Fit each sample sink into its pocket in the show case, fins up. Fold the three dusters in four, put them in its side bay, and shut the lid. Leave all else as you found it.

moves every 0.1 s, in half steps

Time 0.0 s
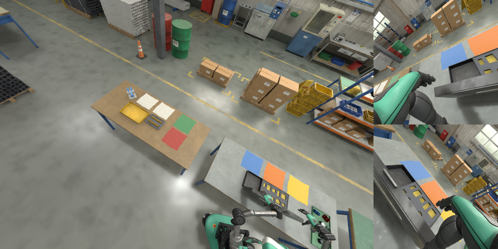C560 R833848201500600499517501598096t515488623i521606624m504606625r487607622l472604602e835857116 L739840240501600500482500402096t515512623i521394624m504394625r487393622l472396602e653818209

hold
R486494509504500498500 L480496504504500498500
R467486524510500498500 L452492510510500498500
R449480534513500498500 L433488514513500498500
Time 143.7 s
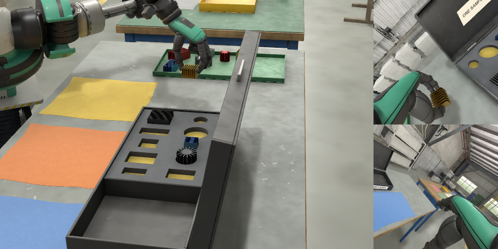C526 R338603540517591461535458416096t515488623i521606624m504606625r487607622l472604602e246600606 L501647628500600500405500530035t516478624i524429625m506429625r490458556l478458551e470626717

L464498409500494500500
L464498409500494500500
L464498409500494500500
L464498409499494498500e523510393
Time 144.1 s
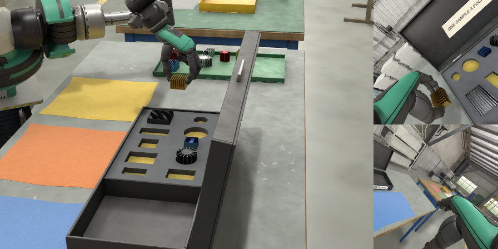C526 R338603540517591461535458416096t515488623i521606624m504606625r487607622l472604602e246600606 L494647608500600500403500526035t516478624i524429625m506429625r490458556l478458551e479629694

L465500410499494498500
L465500410
L465504410498496501500t501478494r500499500
L467504409
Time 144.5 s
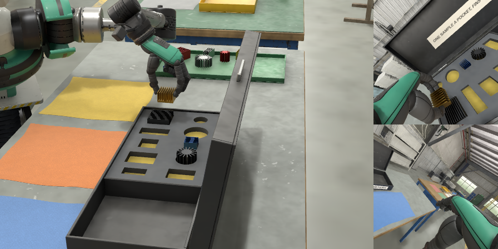C526 R338603540517591461535458416096t515488623i521606624m504606625r487607622l472604602e246600606 L486647589500600500402500522035t516478624i524429625m506429625r490458556l478458551e480631671

L466504408499496498500
L467504409499496498500
L466508412497496499500
L470514421
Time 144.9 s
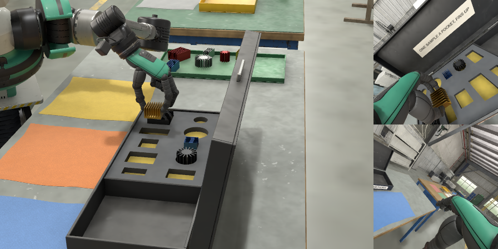C526 R338603540517591461535458416096t515488623i521606624m504606625r487607622l472604602e246600606 L479649569500600499402500519035t515478624i524429625m506429625r490457556l478458551e475631651

L480530445497498499500e481502456
L489544472
L496544491
L500536500
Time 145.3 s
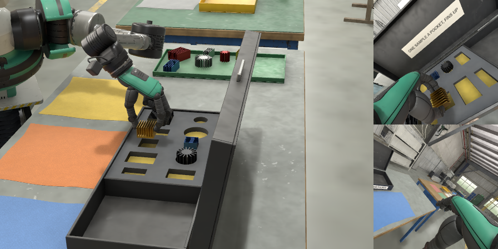C526 R338603540517591461535458416096t515488623i521606624m504606625r487607622l472604602e246601606 L476657561500600499402501518035t515478624i524429625m506429625r490457556l478458551e472633645

L501520502
hold
hold
hold
L501500502
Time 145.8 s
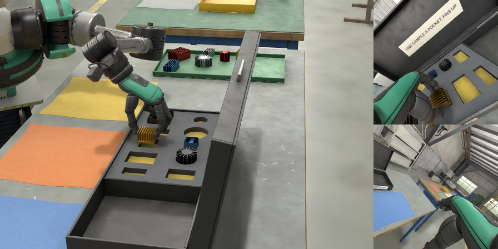C526 R338603540517591461535458416096t515488623i521606624m504606625r487607622l472604602e246601606 L476659561500600498402501518035t515478624i524429625m506429625r490457556l478458551e473635646

L501502502
L501504502502502499500
L500504500
L500504500500500500500
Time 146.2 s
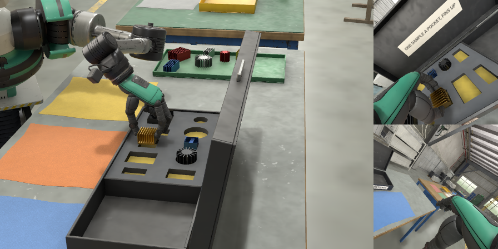C526 R338603540517591461535458416096t515488623i521606624m504606625r487607622l472604602e246601606 L476660561501600499402501519035t515478624i524429625m506429625r490457556l478458551e473635646

L500506500
L500506500
L500504500
L501504502
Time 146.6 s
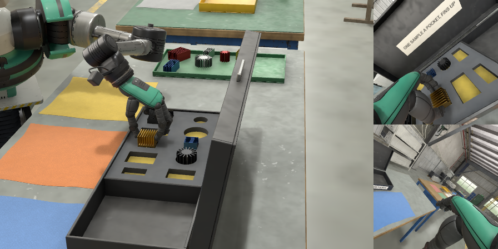C526 R338603540517591461535458416096t515488623i521606624m504606625r487607622l472604602e246601606 L476662561500600499402501519035t515478624i524429625m506429625r490457556l478458551e473636646

L501506502
L500506500
L500506500
L498506501
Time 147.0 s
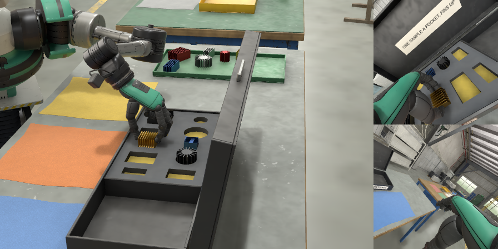C526 R338603540517591461535458416096t515488623i521606624m504606625r487607622l472604602e246601606 L476663561501600499402501519035t515478624i524429625m506429625r490457556l478458551e473636646

L498506501
hold
hold
hold
L501500502t501489498i499506499m500506498
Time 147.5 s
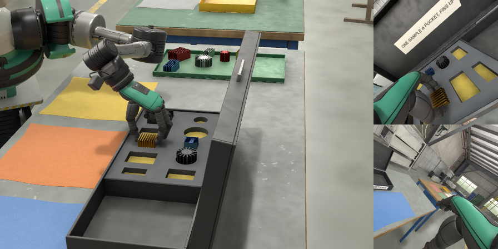C526 R338603540517591461535458416096t515488623i521606624m504606625r487607622l472604602e246601606 L476664561501600499402501519035t515479624i524429625m506429625r490457556l478458551e473637646

Lt500501500i500501500m500501500
Li500499500m500499500
Lt500501500i500498500m500498500
Lt500501500i500498500m500498500
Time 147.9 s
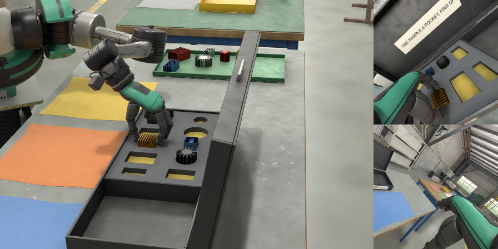C526 R338603540517591461535458416096t515488623i521606624m504606625r487607622l472604602e246601606 L476664561500600499402501519039t515481625i524427625m507427625r490457556l478458551e473637647

Lt500502500i500497500m500497500
Lt500504500i500495500m500495500r500502503l501502502
Lr500503504l500501503
Lr500502506l501502505
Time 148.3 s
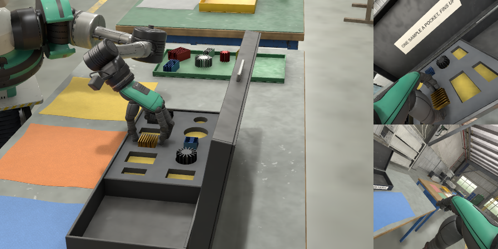C526 R338603540517591461535458416096t515488623i521606624m504606625r487607622l472604602e246601606 L476664561501600499402501519048t515485625i524422625m507422626r490460559l478459553e473637647

Ll500501504
hold
Lr500500502l500500502
Lr500500502
Lr500500502l501500502
Lr500500502
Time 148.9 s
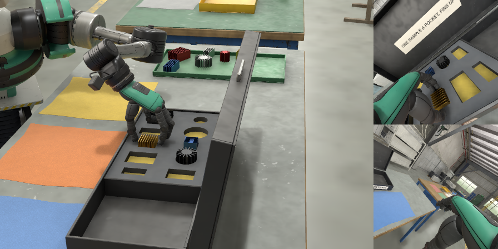C526 R338603540517591461535458416096t515488623i521606624m504606625r487607622l472604602e246601606 L476664561501600499402501519049t515485625i524422625m507422626r490460565l479460558e473637647

L500488500
L500468500l500501501
L501450506
L505438520
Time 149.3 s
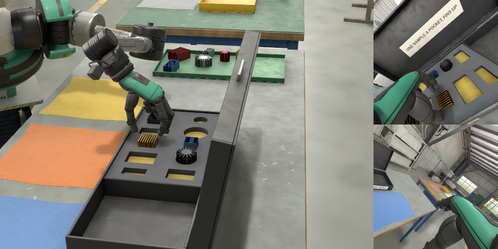C526 R338603540517591461535458416096t515488623i521606624m504606625r487607622l472604602e246601606 L476657562501600499402501519049t515485625i524422625m507422626r490460566l479461560e473635646

L515444539500502500500
L526466565500504500500e525486559
L532486582501504502500e529492582
L533492591501504502500
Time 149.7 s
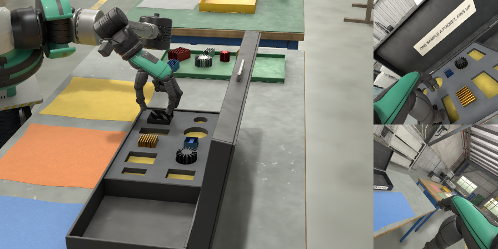C526 R338602540517591461535458416096t515488623i521606624m504606625r487607622l472604602e246600606 L482650576500600499402501521049t515485625i524422625m507422626r490460566l479461560e477632657

L533494591503504501500
L533494591503504501500
L533494591503504501500
L534494592501506502500
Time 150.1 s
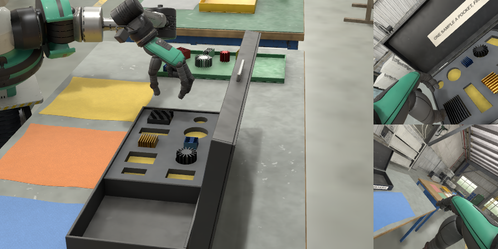C526 R338603540517591461535458416096t515488623i521606624m504606625r487607622l472604602e246600606 L489649596500600500403500525049t515485625i524422625m507422626r490460566l479461560e481631678

L534496592500506500500
L533498591500506500500
L533498591
L533500591501504502500
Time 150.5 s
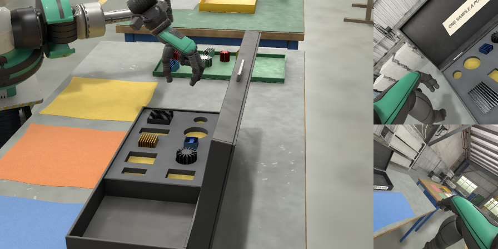C526 R338603540517591461535458416096t515488623i521606624m504606625r487607622l472604602e246600606 L497649616500600499404500528049t515485625i524422625m507422626r490460566l479461560e477628702

L535498590501506502500e457488599
L536498591500506500500
L534498592500506500500
L534500592502506499500
